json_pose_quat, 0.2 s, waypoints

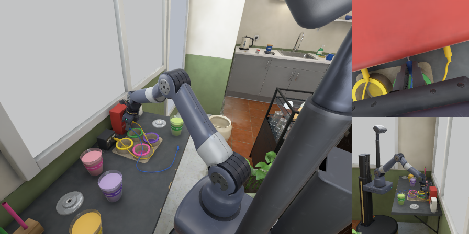R 686 -32 53, 27 13 -95, 40 -92 -1, 11. Base. Camera -34 433 673, 51 -66 -55, -77 -64 5
{"arm": {"position": [0.686, -0.032, 0.053], "rotation": [0.035, -0.968, -0.199, -0.147], "gripper": 0.011}, "base": [0.000, 0.000, 0.000]}

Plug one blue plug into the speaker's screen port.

{"arm": {"position": [0.691, -0.030, 0.053], "rotation": [0.036, -0.968, -0.199, -0.150], "gripper": 0.000}}
